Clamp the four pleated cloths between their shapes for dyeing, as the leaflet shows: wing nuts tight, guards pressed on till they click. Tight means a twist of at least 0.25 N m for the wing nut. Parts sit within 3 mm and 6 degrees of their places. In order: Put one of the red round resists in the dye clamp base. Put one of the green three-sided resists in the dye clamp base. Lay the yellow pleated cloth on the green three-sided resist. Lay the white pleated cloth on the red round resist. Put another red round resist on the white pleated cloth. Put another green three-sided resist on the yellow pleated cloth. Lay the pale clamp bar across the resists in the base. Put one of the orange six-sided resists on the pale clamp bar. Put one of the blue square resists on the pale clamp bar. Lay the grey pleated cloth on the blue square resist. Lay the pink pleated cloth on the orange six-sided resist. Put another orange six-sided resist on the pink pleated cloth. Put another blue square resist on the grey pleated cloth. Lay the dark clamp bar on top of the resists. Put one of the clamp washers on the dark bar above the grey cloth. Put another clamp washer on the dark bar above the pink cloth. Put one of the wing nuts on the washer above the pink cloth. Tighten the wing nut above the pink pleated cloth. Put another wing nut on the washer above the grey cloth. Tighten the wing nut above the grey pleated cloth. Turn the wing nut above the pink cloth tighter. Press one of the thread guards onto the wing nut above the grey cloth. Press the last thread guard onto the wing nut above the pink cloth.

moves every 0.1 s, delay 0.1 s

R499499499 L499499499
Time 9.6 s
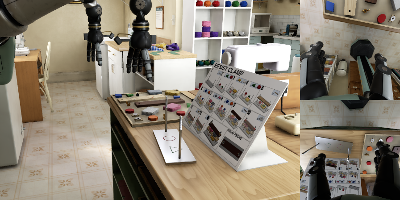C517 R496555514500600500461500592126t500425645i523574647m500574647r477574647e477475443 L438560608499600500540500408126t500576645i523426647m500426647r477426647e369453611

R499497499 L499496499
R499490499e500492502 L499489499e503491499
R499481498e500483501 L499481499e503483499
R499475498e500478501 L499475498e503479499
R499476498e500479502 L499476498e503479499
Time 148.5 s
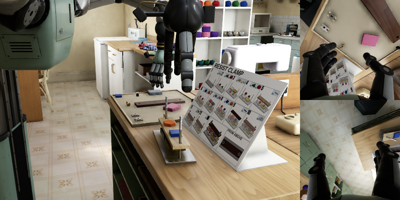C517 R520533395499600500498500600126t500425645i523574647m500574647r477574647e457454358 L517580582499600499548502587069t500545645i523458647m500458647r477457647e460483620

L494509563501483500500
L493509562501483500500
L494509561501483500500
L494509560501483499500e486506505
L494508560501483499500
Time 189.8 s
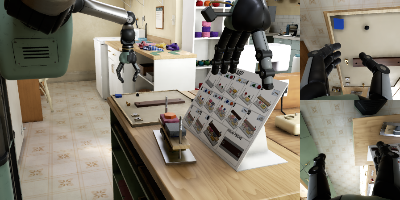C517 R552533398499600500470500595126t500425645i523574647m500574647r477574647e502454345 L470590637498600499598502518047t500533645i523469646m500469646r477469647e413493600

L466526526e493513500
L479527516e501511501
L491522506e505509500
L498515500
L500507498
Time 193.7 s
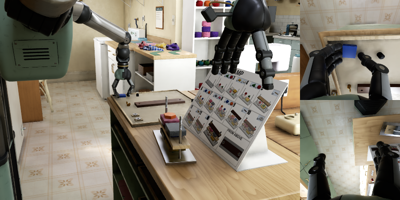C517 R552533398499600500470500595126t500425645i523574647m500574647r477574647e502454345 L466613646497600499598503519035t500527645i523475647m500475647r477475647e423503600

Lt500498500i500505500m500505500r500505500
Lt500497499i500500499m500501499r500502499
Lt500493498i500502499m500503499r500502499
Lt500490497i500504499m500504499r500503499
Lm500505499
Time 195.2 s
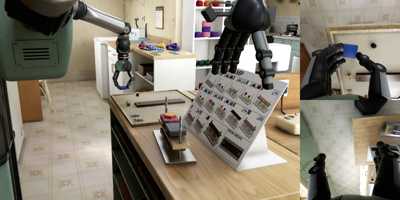C517 R552533399499600500470500595126t500425645i523574647m500574647r477574647e502454345 L469596641498600499598503519031t500524645i523476647m500476647r477482646e415497601

L527471454
L530480449
L530486448
L530487447e516491500
L528488446500501500500e520487499
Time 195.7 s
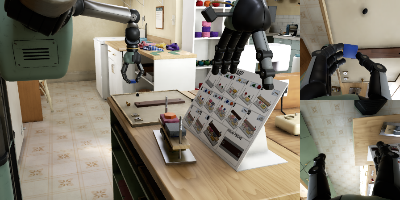C517 R552533398499600500470500595126t500425645i523574647m500574647r477574647e502454346 L484585615497600500598503518031t500524645i523476647m500476647r477482646e417494600

L526488445e523486498
L524489443e525484497
L523489443
L522489443e530484494
L520490442499501500500e534483491
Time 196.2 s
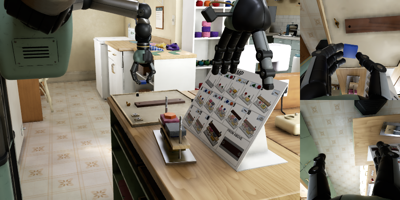C517 R552533398499600500470500595126t500425645i523574647m500574647r477574647e502454345 L498580585497600501598502517031t500524645i523476647m500476647r477482646e431486598

L518489441e536485489
L517490441e538484486
L516491442e540482482
L516491441e541485480
L515491442500501500500e541490478
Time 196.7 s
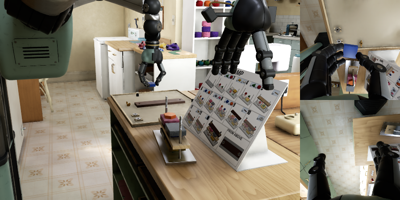C517 R552533398499600500470500595126t500425645i523574647m500574647r477574647e502454345 L507575553497600501599503516031t500524645i523476647m500476647r477482646e451477590

L514492441e541491475
L513492440e541483468
L513491441e539482465
L513491440e538487463
L514491440499501499500
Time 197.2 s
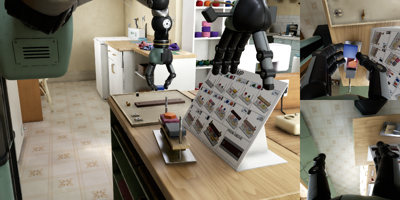C517 R552533398499600500470500595126t500425645i523574647m500574647r477574647e502454345 L515570521497600501599503516031t500524645i523476647m500476647r477482646e473469572

L513492442
L513492443
L513492441
L512496443500501500500e527499451
L511511451e524507454
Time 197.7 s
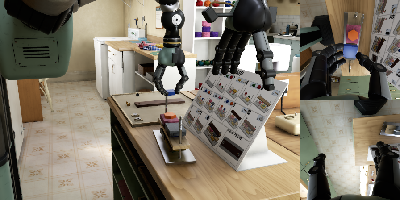C517 R552533398499600500470500595126t500425645i523574647m500574647r477574647e502454345 L523567489498600501599502514031t500524645i523476647m500476647r477482646e489468548

L509527459
L505536477
L501535494
L499527501
L498516502
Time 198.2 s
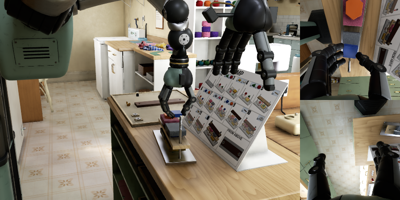C517 R552534398499600500470500595126t500425645i523574647m500574647r477574647e502454345 L525583477497600501599503514031t500524645i523476647m500476647r477482646e497479536

L498506501
hold
hold
hold
hold
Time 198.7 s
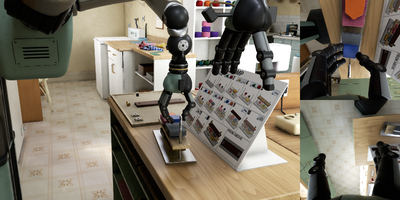C517 R552534398499600500470500595126t500425645i523574647m500574647r477574647e502454345 L525585477498600501599502514031t500524645i523476647m500476647r477482646e497480536

hold
L498499502
L497500502
L498500502
hold
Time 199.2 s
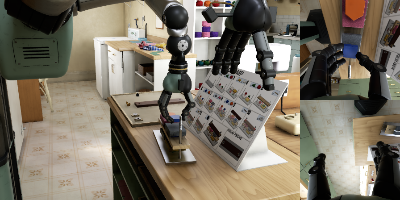C517 R552533398499600500470500595126t500425645i523574647m500574647r477574647e502454345 L525585478498600501599502514031t500524645i523476647m500476647r477482646e497480537

hold
hold
L499503501500498500500
L500508501500495500500
L500510501500495500500
L500509501
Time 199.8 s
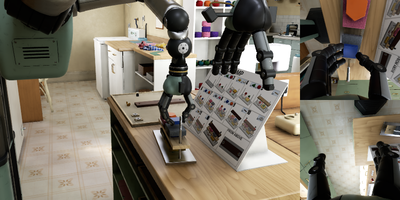C517 R552533398499600500470500595126t500425645i523574647m500574647r477574647e502454345 L526588478498600501598502519031t500524645i523476647m500476647r477482646e498482537

L499507500
L498504500
L498501501
hold
hold
hold
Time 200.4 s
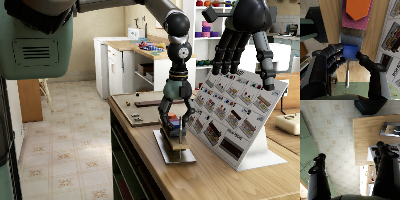C517 R552533398499600500470500595126t500425645i523574647m500574647r477574647e502454345 L525591478498600501598502519031t500524645i523476647m500476647r477482646e498484537

Lt500496499i500503499m500504499
Lt500501500i500501500m500501500
Li500499500m500499500r500499500
Li500499500
Lt500501500i500498500m500499500r500498500
Lm500498500r500498500
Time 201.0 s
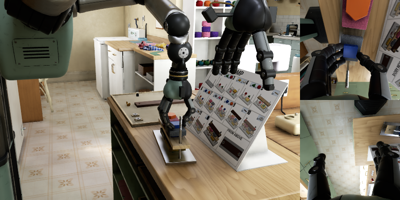C517 R552533398499600500470500595126t500425645i523574647m500574647r477574647e502454345 L526591478498600501598502519034t500526645i523475647m500474647r477481646e498484537

Lt500505500i500495500m500495500r500494500
Lt500507500i500494500m500494500r500490501
Lt500506500i500495500m500496500r500490501
hold
hold
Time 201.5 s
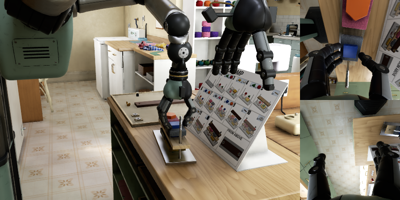C517 R552533398499600500470500595126t500425645i523574647m500574647r477574647e502454345 L526591478498600501598502519046t500532645i523469647m500469647r477471647e498484537

Lr500498500
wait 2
L499492500t500503500i500497500m500497500r500497500
L499482500t500507500i500494500m500494500r500493500
L498466501t500510500i500491500m500491500r500490500
L497454504500498500500t500510500i500490500m500490500r500490500e491470507
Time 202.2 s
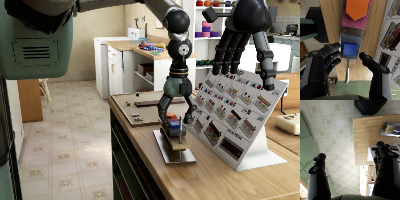C517 R552534398499600500470500595126t500425645i523574647m500574647r477574647e502454345 L526586478497600501598502519053t500536645i523465647m500466647r477466647e497479538

L495454517500494500500
L493463533500488500500e481472527
L491478549500483500500e476477537
L490492559499479500500e473490545
L488501563499477501500
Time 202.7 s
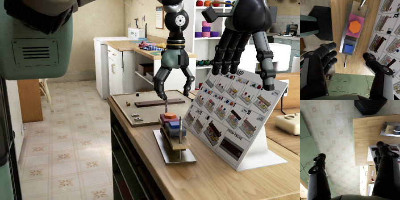C517 R552533398499600500470500595126t500425645i523574647m500574647r477574647e502453345 L523567497498600500590501543069t500544645i523457647m500457647r477458647e485466555

L488503564500477501500
L489505563501478500500
L489508561501478500500e467507538
L489510560500478500500
L489511561500478500500
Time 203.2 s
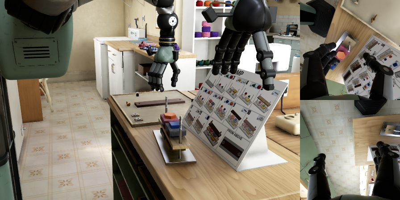C517 R552534398499600500470500595126t500425645i523574647m500574647r477574647e502454345 L518570528498600499567502574069t500544645i523457647m500457647r477458647e467471578

L488513562500478500500
L489514561500478500500
L489515560500478500500e471512519
L489516560501478500500e471514518
L490515559501479499500
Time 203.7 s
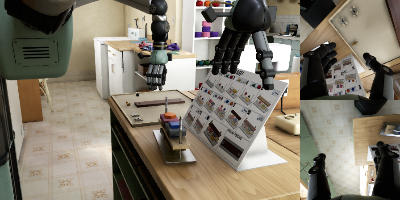C517 R552533398499600500470500595126t500425645i523574647m500574647r477574647e502454345 L512578561498600498532503595069t500544645i523457647m500457647r477458647e449479592

L489516559501478500500
L489517559500478500500
L489518560500478500500
L490518559501479500500
L491520554501480500500e498511502
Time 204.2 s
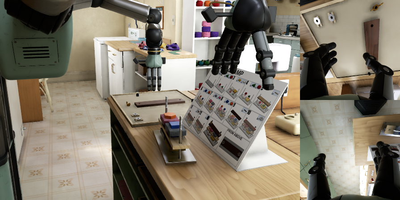C517 R552533398499600500470500595126t500425645i523574647m500574647r477574647e502454345 L507588594499600497491503600069t500544645i523457647m500457647r477458647e439487597

L492523542501484499500
L494524531501489499500
L496520516501494500500
L499513504
L500506498
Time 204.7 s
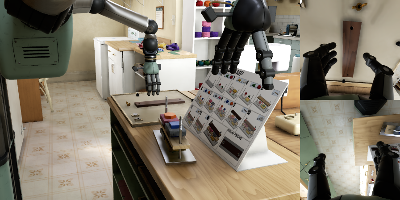C517 R552533398499600500470500595126t500425645i523574647m500574647r477574647e502454345 L505600611500600498469502595069t500544645i523457647m500457647r477458647e440493597

hold
hold
hold
hold
hold
L500499498
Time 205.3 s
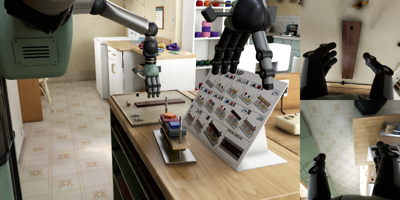C517 R552533398499600500470500595126t500425645i523574647m500574647r477574647e502454345 L505601611500600498469502595069t500544645i523457647m500457647r477458647e440493597

hold
hold
hold
L505500501
L511501503e514507497
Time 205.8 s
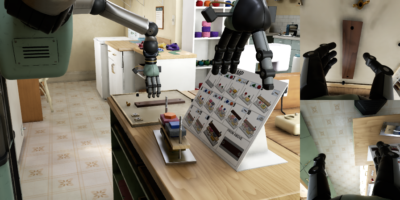C517 R552533398499600500470500595126t500425645i523574647m500574647r477574647e502454345 L506601611500600498470502595069t500544645i523457647m500457647r477458647e442493596

L519503505e522513493
L523506507500501500500e530511489
L521512506
L515518505
L506520502
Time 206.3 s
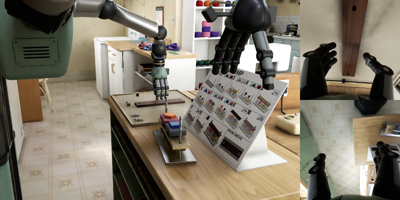C517 R552533398499600500470500595126t500425645i523574647m500574647r477574647e502454345 L516607614500600498470502595069t500544645i523457647m500457647r477458647e454500591

L501517500
L499512500
L499506500
L499502499
L499500499
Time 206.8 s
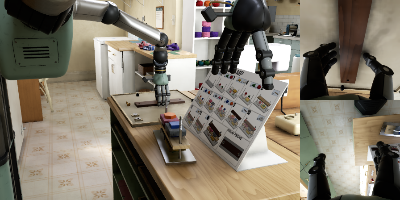C517 R552533398499600500470500595126t500425645i523574647m500574647r477574647e502454345 L517613614500600498470502595069t500544645i523457647m500457647r477458647e456503590

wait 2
Lt500498500i500501500m500501500r500502500
Lt500495500i500505500m500505500r500505500
Lt500491500i500508500m500508500r500509500
Lt500489500i500511500m500511500r500511500
Lt500497500i500501500m500501500r500501500
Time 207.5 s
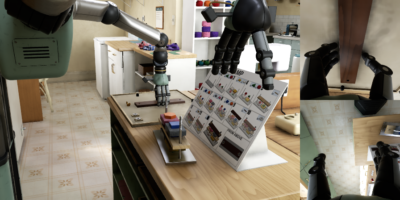C517 R552533398499600500470500595126t500425645i523574647m500574647r477574647e502454345 L517613614500600498470502595055t500537645i523465647m500465647r477466647e456503590

Lt500491498i500504499m500504499r500504499
Lt500485497i500506499m500506499r500507499
Lt500481495i500510498m500510498r500510498
Lt500483496
Lt500481496i500511498m500511498r500512498
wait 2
L499492499
L499482499
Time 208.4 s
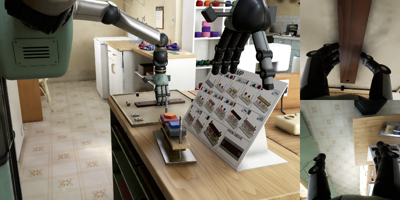C517 R552533398499600500470500595126t500425645i523574647m500574647r477574647e502454345 L517613614500600498470502595051t500535645i523466646m500466647r477466646e456503590

L499467496500501500500
L499455489500504500500
L500450476500510500500
L501453462500515500500
L503461451500519500500e496477500
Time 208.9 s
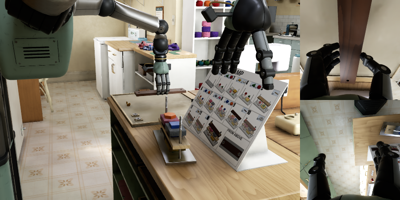C517 R552533398499600500470500595126t500425645i523574647m500574647r477574647e502454345 L517593607500600498480502598051t500535645i523466646m500466647r477467646e449491593

L503469445500522500500e502479497
L502475443500523501500
L503476442499523501500
L503477442499523500500
L503479440500524500500e518479487
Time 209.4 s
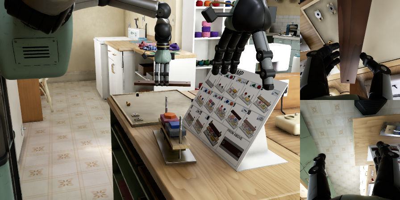C517 R552533398499600500470500595126t500425645i523574647m500574647r477574647e502454345 L519577577499600498522502598051t500535645i523466646m500466647r477467646e451482591

L503481440500524500500e523474482
L502483439500524501500
L503486438499525501500
L503489439499525500500
L503492439499524500500
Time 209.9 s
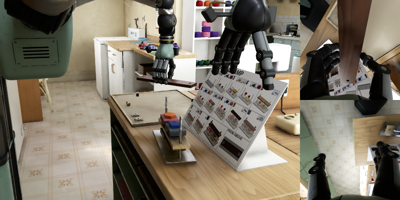C517 R552533398499600500470500595126t500425645i523574647m500574647r477574647e502454345 L521569545498600499563502578051t500535645i523466646m500466647r477467646e464472581

L503494437500525500500e533489469
L503497439500525500500e534491465
L503498438500525500500e533494463
L502499438499525500500e531495460
L502500442499523500500
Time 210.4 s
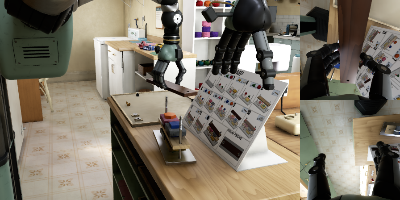C517 R552533398499600500470500595126t500425645i523574647m500574647r477574647e502454345 L523567511498600500591502541051t500535645i523466646m500466647r477467646e481468562

L502504452499520500500
L501510465500514500500
L500513481500508500500
L499511495
L498507501
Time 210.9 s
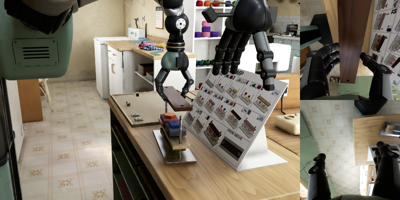C517 R552534398499600500470500595126t500425645i523574647m500574647r477574647e502454345 L524572491497600501599503514051t500535645i523466646m500466647r477467646e490470549

L498502501499500499500
hold
L499498500
hold
hold
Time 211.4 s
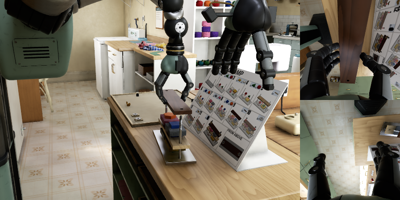C517 R552533398499600500470500595126t500425645i523574647m500574647r477574647e502454345 L524573491498600500599502514051t500535645i523466646m500466647r477467646e490471550

L498499502
L498499503
hold
hold
hold
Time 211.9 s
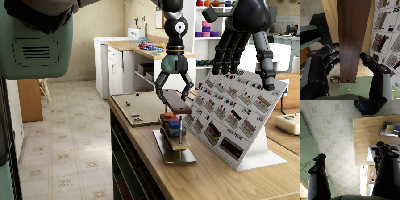C517 R552533398499600500470500595126t500425645i523574647m500574647r477574647e502454345 L524573492498600500599502514051t500535645i523466646m500466647r477467646e490471550

L498501500
L498503499501501500500
L498504499
L499503500500500500500
L499502501
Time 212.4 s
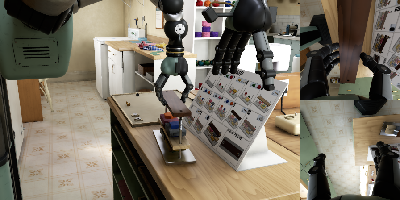C517 R552534398499600500470500595126t500425645i523574647m500574647r477574647e502454345 L524575491498600501599502514051t500535645i523466646m500466647r477467646e490472549

L498502501
L498502501
L498502501
L499503500
L499503500
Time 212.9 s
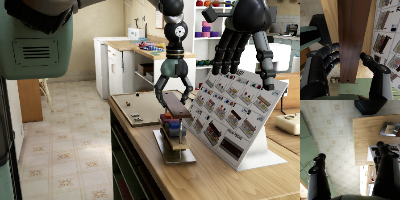C517 R552533398499600500470500595126t500425645i523574647m500574647r477574647e502454345 L524577491498600501599502514051t500535645i523466646m500466647r477467646e491473549

hold
hold
L498499501
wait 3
L499502501
L499506501
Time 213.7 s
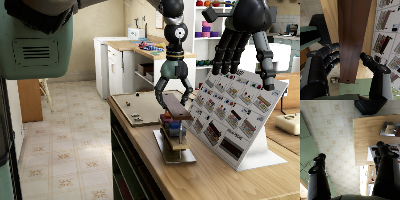C517 R552533398499600500470500595126t500425645i523574647m500574647r477574647e502454345 L524578491498600501599502514051t500535645i523466646m500466647r477467646e491474549

L499511501
L499516501
L498518501
L498517501
L499512500
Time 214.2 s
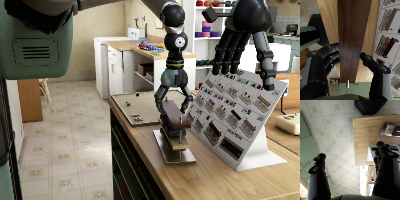C517 R552533398499600500470500595126t500425645i523574647m500574647r477574647e502454345 L524586491498600500599502514051t500535645i523466646m500466647r477467646e493479549

L499506500
L498502501
L498500501
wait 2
Lt500490498i500505499m500505499r500506499
Lt500501500i500501500m500501500r500501500
Li500499500m500499500r500499500
hold
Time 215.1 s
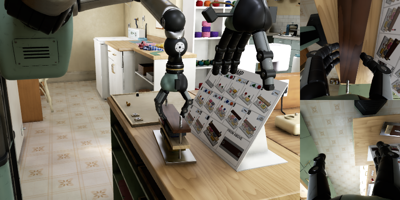C517 R552533398499600500470500595126t500425645i523574647m500574647r477574647e502454345 L524588491498600500599502514055t500537644i523465646m500465647r477465646e493481548

Lt500500499i500499500m500499500r500499500
Lt500501500i500498500m500498500r500498500
Lt500505500i500494500m500494500r500495500
Lt500506500i500495500m500495500r500495500
Lt500504500i500497500
Lm500499500
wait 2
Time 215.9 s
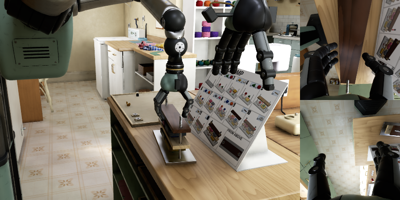C517 R552533398499600500470500595126t500425645i523574647m500574647r477574647e502454345 L524588491498600501599502514064t500541645i523460646m500460647r477460646e493481548

L499495500
L499488501
L499476501e495482502
L498468501
L498466500
L498471500
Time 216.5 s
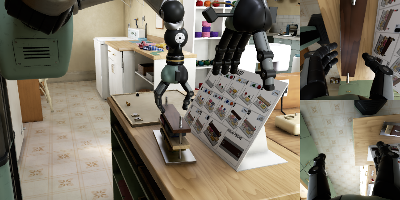C517 R552533398499600500470500595126t500425645i523574647m500574647r477574647e502454345 L524576491498600500599502514064t500542645i523460646m500460647r477460646e490472549

L499479501
L499487501
L498494501
hold
hold
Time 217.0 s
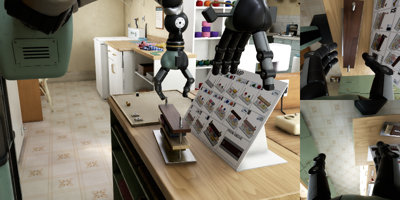C517 R552533398499600500470500595126t500425645i523574647m500574647r477574647e502454345 L524569492498600501599502514064t500542645i523460646m500460647r477460646e489469550

Li500499500
Lt500505502i500491501m500495501r500490502
Lt500514503i500474500m500484502r500471500
Lt500528502i500457495m500473501r500457495
Lt500527500i500453487m500471499r500455487
Lt500523498i500464485r500466485
Lt500512497i500481489r500482489
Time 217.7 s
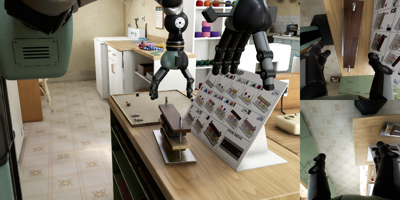C517 R552533398499600500470500595126t500425645i523574647m500574647r477574647e502454345 L524569492498600501599502514117t500567647i523415641m500432648r477415641e489469550

Lt500506498i500489492r500489492
Li500493494r500493494
L499499502500501500500t500500499m500501499
L496499506500503500500t500496500m500505500
L492498514499507500500t500492500m500508500
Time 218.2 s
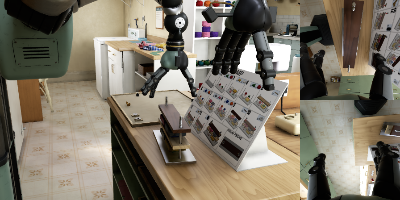C517 R552533398499600500470500595126t500425645i523574647m500574647r477574647e502454345 L524569492498600501599502513126t500574645i523398630m500428647r477398630e489469550

L486498527499514499500t500490500m500510500
L480498539500520499500t500490500m500510500
L476501547500524500500t500491499m500511499e473493534
L474504550500526500500t500493499m500511499
L473508552500528500500t500494500m500511500
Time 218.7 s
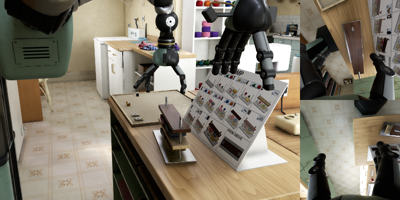C517 R552533398499600500470500595126t500425645i523574647m500574647r477574647e502454345 L513570513499600500597502474097t500560645i523397629m500445647r477398629e475466568

L473512552500528500500t500494500m500510500
L474516551500527499500t500493500m500511497
L475518551500527499500t500492500m500512492
L475521550500527500500t500491500m500512488e461521531
L475523548500526500500t500491498m500511487e460524528
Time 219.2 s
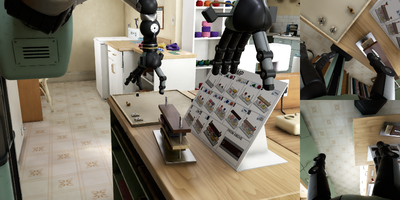C517 R552533398499600500470500595126t500425645i523574647m500574647r477574647e502454345 L501578538500600500575500433074t500552645i523397629m500461642r477398629e454473588

L475525548501526500500t500491495m500510491e460530525
L477526546501525500500t500491492m500510495e460534522
L479531542500523500500t500491490m500508499e463533517
L482535535500519499500t500491487e470530511
L487536524501513499500t500490490m500503500e485525505
